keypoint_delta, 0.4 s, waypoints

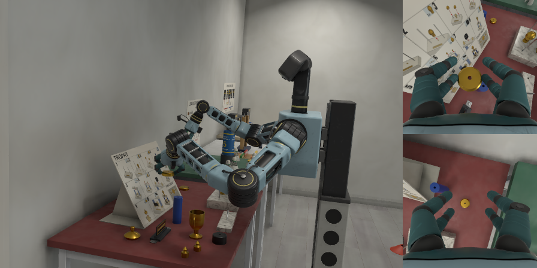R -76 359 2090, -42 91 -1, 3 2 100, 59, tips 19 -38 131, 19 38 131, -19 38 131, -19 -39 131. L -108 367 1581, -19 62 77, 97 1 23, 43, tips 19 29 131, 19 -29 131, -19 -31 131, -19 30 131. Base. Camera 587, 1 14 99, 100 -6 0

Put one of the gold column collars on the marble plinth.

R500500500500500496500500505t500500500i500501500m500500500r500500500 L571484577530499499518501512t500500500i500500500m500507499r500494499 B500500500
